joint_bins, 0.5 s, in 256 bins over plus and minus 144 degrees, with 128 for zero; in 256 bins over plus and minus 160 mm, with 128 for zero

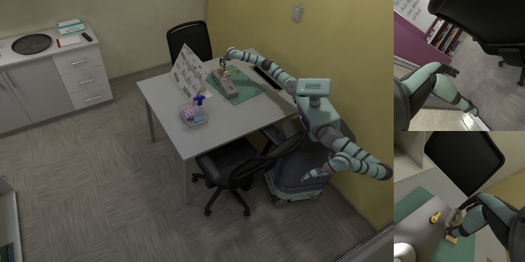R joints 60 90 -22 60 85 -102 90, 555 -702 128, 0 0 -100, 27 -96 0, 31, tips 13 10 105, 13 70 106, 5 37 55. L joints -50 65 94 133 127 -88 39, 326 455 174, 0 0 -100, -100 0 0, 81, tips 13 10 103, 18 -89 104, 3 -89 105. Torso joints 83. Base. Camera 1088 1104 1440, -12 -65 -75, -99 16 2

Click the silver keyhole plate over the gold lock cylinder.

130 126 127 128 126 126 132 52 128 128 128 128 128 128 128 128 128 128 128 128 128 128 128 128 255 128 128 128 128 128 128 128 128 128 128 128 128 128
